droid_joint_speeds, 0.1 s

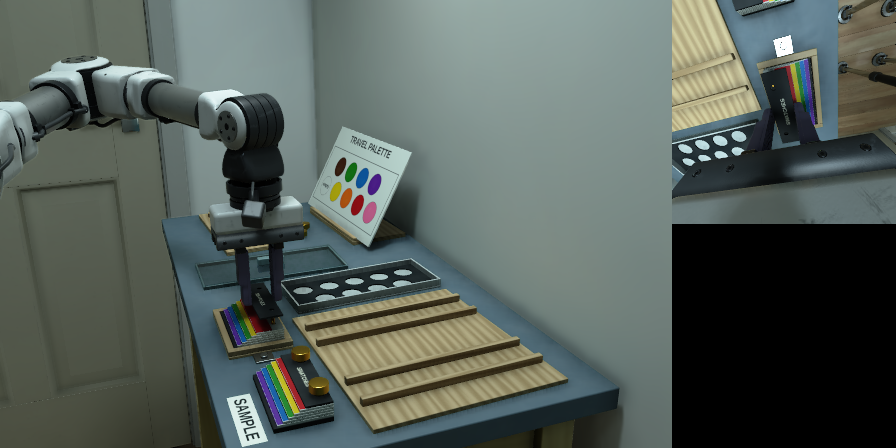R joints -74 97 88 135 84 86 26, 576 36 54, 0 -1 -100, -100 -5 0, 29. Torso joints 573. Base. Camera 460 -749 407, 26 91 -31, 96 -28 -2

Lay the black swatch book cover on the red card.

[0.02, -0.02, 0.04, 0.02, 0.04, -0.02, -0.03, 0.81, 0.000, 0.000, 0.000, 0.00]
